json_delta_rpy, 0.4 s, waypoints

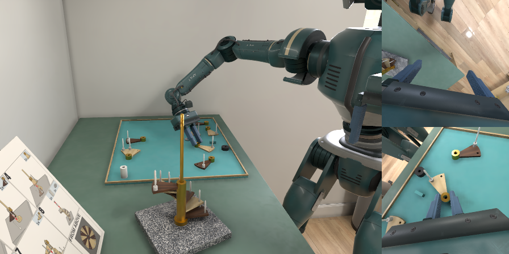R 259 -489 27, -7 67 -74, 99 11 0, 22. L 379 174 292, 0 0 -100, 0 100 0, 110. Base. Camera 936 307 504, -59 -72 -37, -78 62 2

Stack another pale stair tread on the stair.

{"right": {"position": {"x": 14.1, "y": 6.6, "z": 63.0}, "rotation": {"roll": -0.1, "pitch": -0.1, "yaw": -1.6}, "grip": 0.00}, "base": {"forward": 0.1, "left": 0.0, "turn_left": 0.0}}
